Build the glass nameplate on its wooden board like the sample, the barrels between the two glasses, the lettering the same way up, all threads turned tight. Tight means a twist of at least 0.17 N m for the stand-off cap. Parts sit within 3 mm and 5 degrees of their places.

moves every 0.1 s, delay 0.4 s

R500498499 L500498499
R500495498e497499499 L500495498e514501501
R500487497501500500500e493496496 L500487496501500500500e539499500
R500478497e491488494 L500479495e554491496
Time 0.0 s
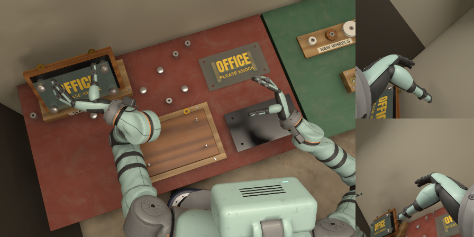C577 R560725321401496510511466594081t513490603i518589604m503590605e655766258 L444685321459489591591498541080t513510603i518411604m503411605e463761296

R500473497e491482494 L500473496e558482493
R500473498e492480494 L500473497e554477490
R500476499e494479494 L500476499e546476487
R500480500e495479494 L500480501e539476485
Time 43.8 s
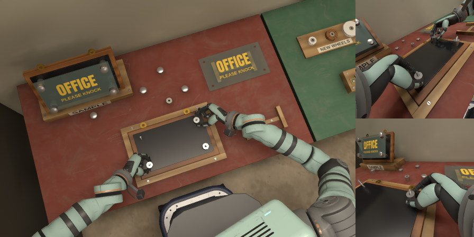C577 R524780317426562474468502595009t513523604i513553606m506538554e628760270 L482779278550586500498501400008t513475604i513446606m506463554e410718205

R502493499t500489500i500511500m500499504 L501484502t500511500i500489500m500500504e497488504
R503492500t500492500m500500505 L503479510500499500500t500511500i500489500m500500505e498488511
R504492501t500495500i500506500m500500505 L505478520500498500500m500500505e500493519
R504492501m500500504 L506485533500496500500m500500504e504502528
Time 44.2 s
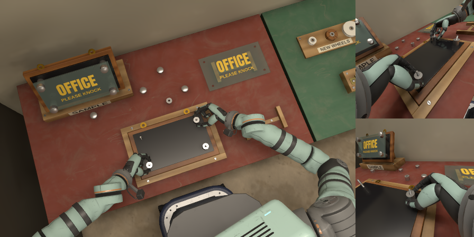C577 R523780317426562474468502595013t513521604i513556606m506538554e628760270 L482779278550586500498501400012t513478604i513443605m506464555e410718204

R505491501m500499503 L508492543500495500500
R506489501 L509496546500496500500
R507487501m500500501 L509498547500496500500
R507486501 L509498547501496500500
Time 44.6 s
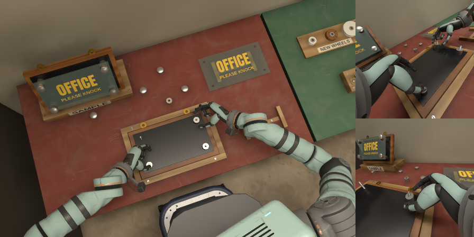C577 R525777317426562474468502595026t513513605i513566606m506537559e629759271 L483771285550586501500501400028t513489604i513432606m506464560e410714209

R506487501 L509498547501496500500
R506488501 L508498547500495500500
R506489500 L508500545500495501500m500500501
R505491500 L507505539501496501500
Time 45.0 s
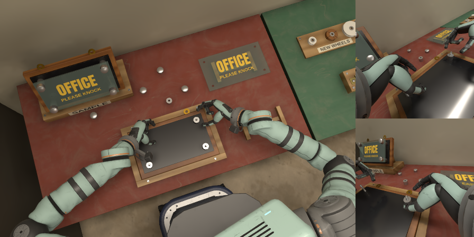C577 R527773318426562474468502595027t513512605i513566606m506537562e631757272 L487770306550586503507500400029t513490604i513432605m506464562e415718226

R503492500 L505510531501497500500
R502493500 L503513518
R502495500 L501513507
L500508501
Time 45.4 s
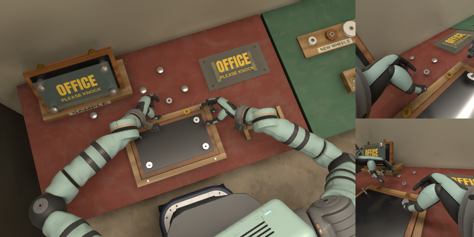C577 R530768319426562474468502595027t513512605i513566606m506537562e634754274 L490771327550586506513500401029t513490604i513432605m506464562e424721242

hold
hold
R500498499
hold
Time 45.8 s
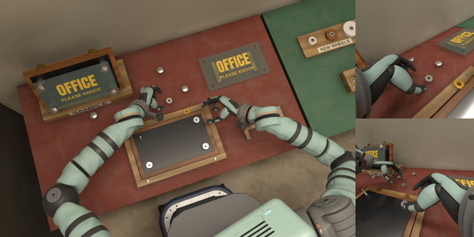C577 R531766320426562474468502595027t513512605i513566606m506537562e635753275 L491776334550586507514500401029t513490604i513432605m506464563e430724248

hold
L499498499
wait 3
L510507501t500494500i500505500
L519514502500499501500
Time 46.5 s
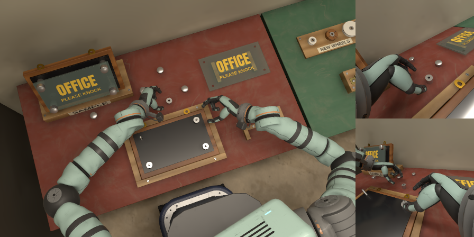C577 R531766320426562474468502595027t513512605i513566606m506537562e635753275 L491777334550586508515500401029t513490604i513432605m506464563e430725248

L518513501i500505500
L511509501t500499500i500502500e509505506
L505506500t500496500i500505499m500500499
L501505499500500500500t500499500i500502500m500499500
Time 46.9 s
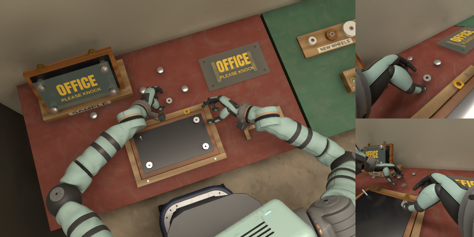C577 R531766319426562474468502595027t513512605i513566606m506537562e635753275 L494779334550586508515500401026t513488604i513434606m506464563e432726248

Lt500499500i500503500
Lt500495499i500506499m500500498
Lt500499500i500502500m499500500
Li500498500
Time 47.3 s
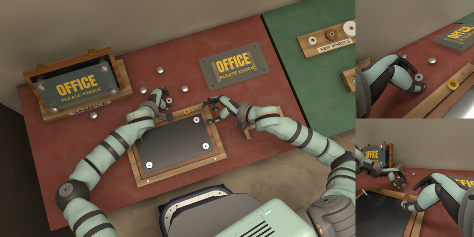C577 R531766320426562474468502595027t513512605i513566606m506537562e635753275 L498784335549587508515500401019t513484604i513439605m506464562e436730251

L500499499t500499501i500500501m500500501
L500500499t500496500i500504500
L500501499t500495500
Lt500495500i500506500
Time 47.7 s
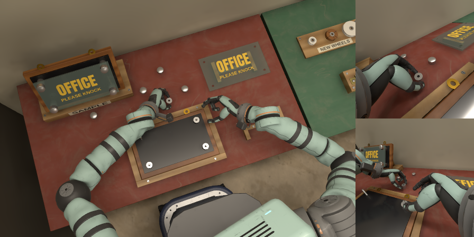C577 R531766320426562474468502595027t513512605i513566606m506537562e635753275 L498784335549587508515500401015t513481604i513442605m505463561e436730250

Lt500496500i500505500
L500499498t500496500i500505500
Lt500498499i500503499
Lt500494498i501506498m500500498
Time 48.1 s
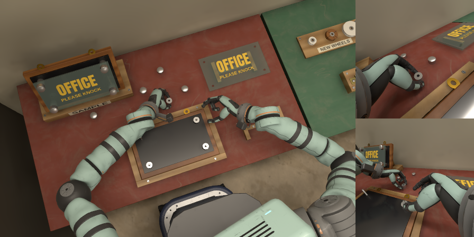C577 R531766320426562474468502595027t513512605i513566606m506537562e635753275 L498785335549587508515500401011t513478604i513445605m505463562e436731250

Lm500500497
L500497499t500492498i501507498
L500492499m500500497
L500485499500499500500t501493499
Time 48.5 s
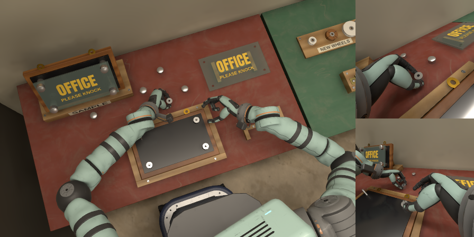C577 R531766320426562474468502595027t513512605i513566606m506537562e635753275 L498785335549587508515500401009t513477605i513447606m505463562e436731250

L498475496500498500500m500500497
L495468491500497500500
L488469481500494500500
L480474470500491500500m500500498
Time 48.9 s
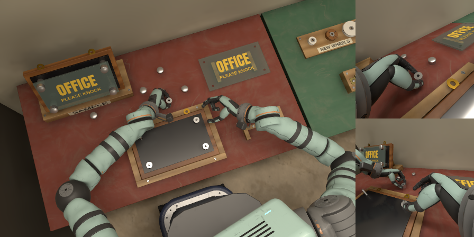C577 R531766320426562474468502595027t513512605i513566606m506537562e635753275 L498783335549587508516500401008t512476604i513448605m505463559e436730250

L476483462500490500500
L473490458500489499500
L472493457500489499500
L474494459499490500500e479491464
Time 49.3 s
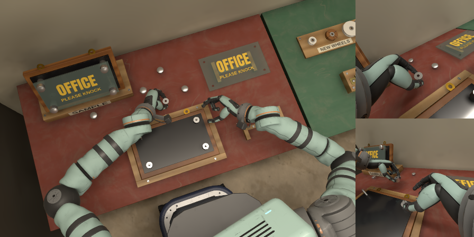C577 R531766320426562474468502595027t513512605i513566606m506537562e635753275 L494771329548587512523500403008t512476604i513448605m506463556e430726247

L478496464499491500500e484490469
L482500471499492500500e489494473
L487504480499495500500e494498481
L493507488e497501489
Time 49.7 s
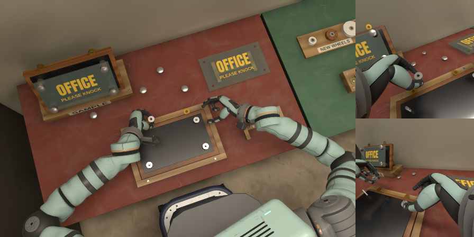C577 R531766319426562474468502595027t513512605i513566606m506537562e635753275 L482766311546586520539501408008t512476605i513448605m506463555e419725231

L498505495e499501496
hold
L500499499
hold
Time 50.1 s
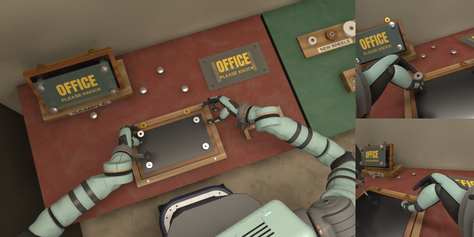C577 R531766319426562474468502595027t513512605i513566606m506537562e635753275 L475767301544587524548500412008t512476605i513448605m506463555e414722218

hold
L500501499
L500503499500500499500
L500504499499500498500
L500504499
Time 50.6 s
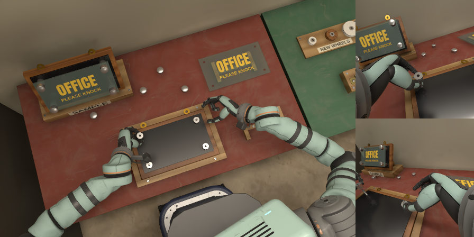C577 R531766320426562474468502595027t513512605i513566606m506537562e635753275 L475769300544587524548499412008t512476605i513448605m506463555e414722217

L500504499
L500504500
L500506500
L501508499
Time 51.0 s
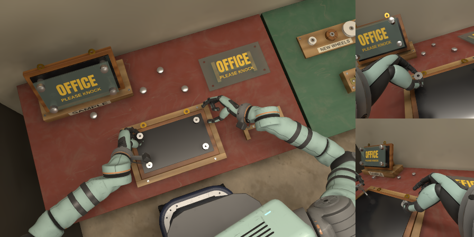C577 R531766320426562474468502595027t513512605i513566606m506537562e635753275 L475770300546586523548498412008t512476605i513448605m506463555e414723217

L501510499t502493498m500499499
L500511499
L500509499
L501506499
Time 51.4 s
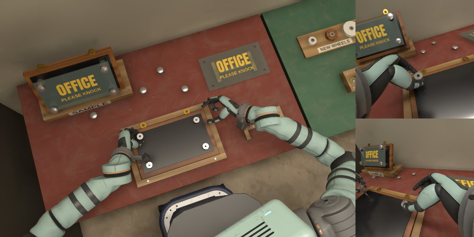C577 R531766320426562474468502595027t513512605i513566606m506537562e635753275 L474773300546586523548498412008t512476605i513448605m506463555e414724216

L500503499
L500500499
hold
hold
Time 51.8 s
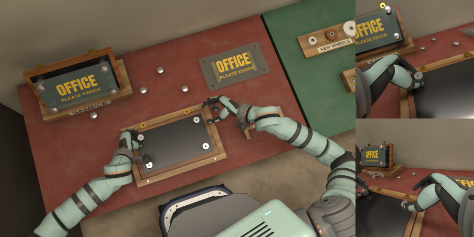C577 R531766320426562474468502595027t513512605i513566606m506537562e635753275 L474778300546586523548498412008t513476604i513448605m506462554e415728216

hold
L500499499t501495499i501505499
Lt500498500i500502500
L500500499t500501500i500499500
Lt500501500i500499500
L501500500t500502500i500498500
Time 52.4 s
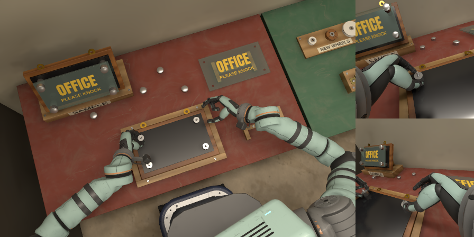C577 R531766320426562474468502595027t513512605i513566606m506537562e635753275 L475779300546586523548498412008t513476604i513448605m506462554e416728215

L501499500t500503500i500498500
L500493499t500506500i500494500m500500501
L498486498t500511500i500489500m500501504
L496479497t500508500i500490500m500500505
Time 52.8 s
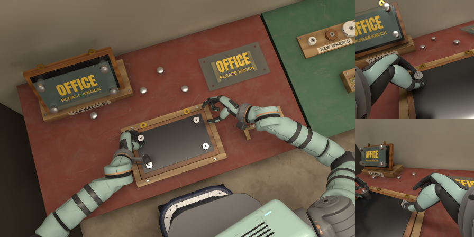C577 R531766319426562474468502595027t513512605i513566606m506537562e635753275 L474780300546586523548498412010t513477605i513446606m506462554e416728215

L496475497m500500505
L495473497m500500504e493479501
L495473498m500501503e493478501
L496479498m500501502e495483500
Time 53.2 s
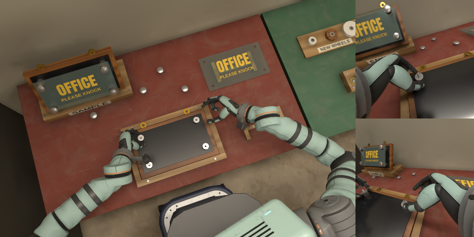C577 R531766320426562474468502595027t513512605i513566606m506537562e635753275 L474777300546586523548498412019t513483605i513440606m506463555e415727215

L498485498
L500492499
L500497499
hold
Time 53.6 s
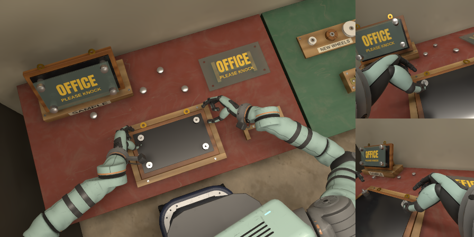C577 R531766319426562474468502595027t513512605i513566606m506537562e635753275 L472766299546586523548498412026t513488605i513434606m506463561e412718215

hold
B500499500
B500491500
B500480500
B500475500
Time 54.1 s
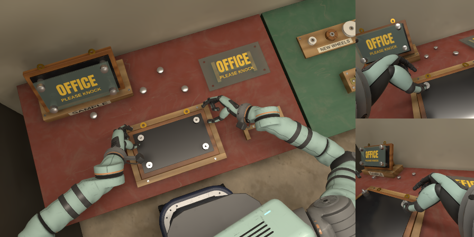C577 R531766320426562474468502595027t513512605i513566606m506537562e635753275 L471763299546586523548498412026t513488605i513434606m506464562e411715214

B500480500
hold
hold
hold
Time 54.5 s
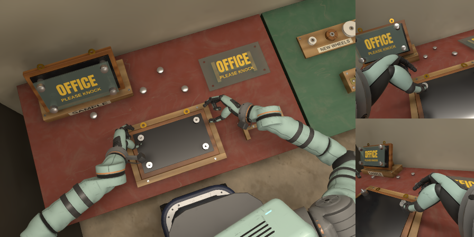C577 R533766320427563474468502595027t513512605i513566606m506537562e639753276 L474763300546586523548498412026t513488605i513434606m506464562e415715216

R497497498 L497499498 B500500500
L504497500
R505500501e500504503 L506497501e499502502
R503500500e500506504 L503499500e498503502
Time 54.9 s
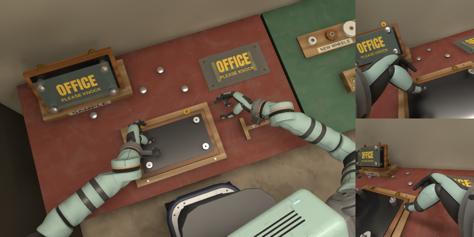C577 R541766323426562474468502595027t513512605i513566606m506537562e644753278 L481763302545586523548498412026t513488605i513434606m506464562e420715217

L499499499
hold
hold
hold
